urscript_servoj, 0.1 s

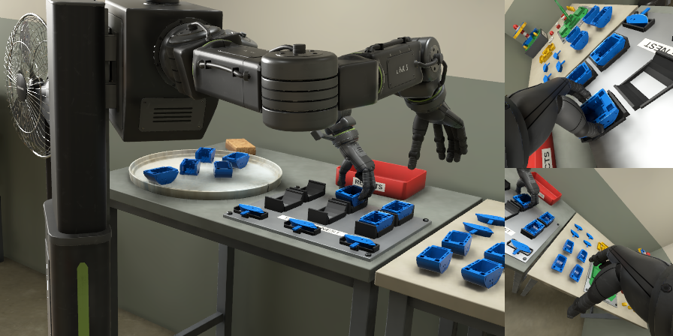R joints 107 87 -103 124 84 -57 15, 449 -311 251, 0 0 -100, 91 42 0, 81, tips 13 -10 103, 18 89 104, 3 90 105, -11 90 102, -24 88 86. L joints 78 41 -103 88 86 -38 -8, 543 127 47, -7 8 -99, -56 82 11, 41, tips 13 -11 105, 20 -64 105, 6 -64 105, -8 -35 47, -18 -35 43. Torso joints 745. Base. Camera -223 -1319 553, 32 91 -27, 95 -32 4
servoj([1.8642, 1.5212, -1.7906, 2.1714, 1.4646, -0.9890, 0.2626]) # right
rq_move(0) # right
set_thumb([0.013, -0.010, 0.103]) # right
set_index([0.018, 0.089, 0.104]) # right
set_middle([0.003, 0.090, 0.105]) # right
set_ring([-0.011, 0.090, 0.102]) # right
set_little([-0.024, 0.088, 0.086]) # right
servoj([1.3580, 0.7084, -1.8060, 1.5354, 1.5008, -0.6620, -0.1426]) # left
rq_move(125) # left
set_thumb([0.013, -0.011, 0.105]) # left
set_index([0.020, -0.064, 0.105]) # left
set_middle([0.006, -0.064, 0.105]) # left
set_ring([-0.008, -0.035, 0.047]) # left
set_little([-0.018, -0.035, 0.043]) # left
set_torso([0.745])
set_base([0.000, 0.000, 0.0000])

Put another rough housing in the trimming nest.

servoj([1.3140, 0.7491, -1.7886, 1.5543, 1.4990, -0.5728, -0.1823]) # left
rq_move(172) # left
set_thumb([0.014, -0.028, 0.102]) # left
set_index([0.019, -0.056, 0.104]) # left
set_middle([0.005, -0.056, 0.103]) # left
set_ring([-0.009, -0.035, 0.047]) # left
set_little([-0.017, -0.034, 0.044]) # left
